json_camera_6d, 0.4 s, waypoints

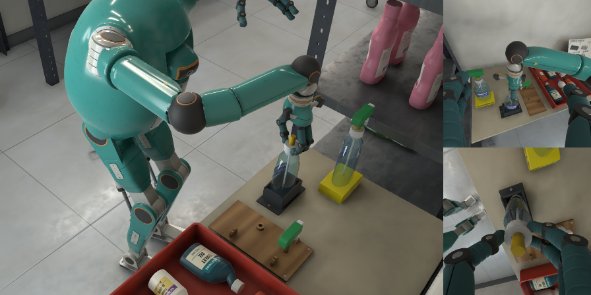R 186 -9 1337, -5 74 68, 56 58 -59, 28, tips 0 -23 145, 12 22 146, -12 22 146. L 115 -327 1249, 41 87 -28, -86 27 -43, 126, tips 0 75 145, 12 -74 147, -12 -74 147. Base. Camera 1090, 6 -74 -68
{"right": {"position": [0.186, -0.009, 1.337], "rotation": [0.825, -0.352, 0.443, 0.563, 0.579, -0.589], "gripper": 0.028, "thumb": [0.000, -0.023, 0.145], "index": [0.012, 0.022, 0.146], "middle": [-0.012, 0.022, 0.146]}, "left": {"position": [0.115, -0.327, 1.249], "rotation": [0.299, -0.420, -0.857, -0.861, 0.268, -0.432], "gripper": 0.126, "thumb": [0.000, 0.075, 0.145], "index": [0.012, -0.074, 0.147], "middle": [-0.012, -0.074, 0.147]}, "base": [0.000, 0.000, 0.000]}

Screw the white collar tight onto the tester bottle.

{"right": {"position": [0.186, -0.010, 1.337], "rotation": [0.956, 0.234, -0.176, -0.287, 0.639, -0.714], "gripper": 0.013, "thumb": [0.000, -0.002, 0.137], "index": [0.012, 0.007, 0.141], "middle": [-0.012, 0.007, 0.141]}, "left": {"position": [0.115, -0.327, 1.249], "rotation": [0.299, -0.420, -0.857, -0.861, 0.268, -0.432], "gripper": 0.126, "thumb": [0.000, 0.075, 0.145], "index": [0.012, -0.074, 0.147], "middle": [-0.012, -0.074, 0.147]}, "base": [0.000, 0.000, 0.000]}
